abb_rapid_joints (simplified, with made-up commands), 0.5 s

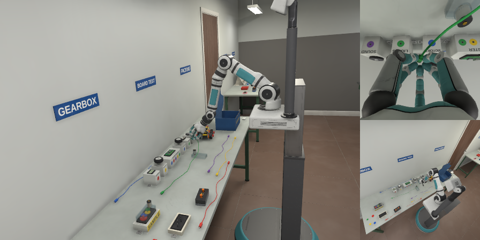R joints 10 49 117 -13 -26 -31, 643 -76 128, 64 -1 -77, 64 57 52, 14, tips 0 -18 145, 18 -1 145, 7 10 144, -8 11 144, -12 -4 144. Torso joints 833. Base. Camera -27 1761 843, 37 -89 -28, -93 -36 -8
MoveAbsJ [9.8,48.5,117.3,-12.5,-26.0,-30.7], v10, fine, tool0;
g_MoveTo 13.6;
Set_thumb [0.0,-18.2,145.5];
Set_index [17.6,-1.4,145.1];
Set_middle [7.4,10.2,143.6];
Set_ring [-8.1,11.0,143.8];
Set_little [-12.2,-4.2,143.6];
Set_torso [832.8];
Set_base [0.0,0.0,0.0];

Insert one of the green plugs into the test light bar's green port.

MoveAbsJ [20.8,50.7,111.3,-43.9,-25.1,-16.6], v300, fine, tool0;
g_MoveTo 11.7;
Set_thumb [0.0,-15.7,144.2];
Set_index [13.3,-4.2,143.6];
Set_middle [7.4,10.0,143.6];
Set_ring [-7.9,11.0,143.7];
Set_little [-12.5,-4.1,143.7];
Set_base [-0.1,0.1,0.0];
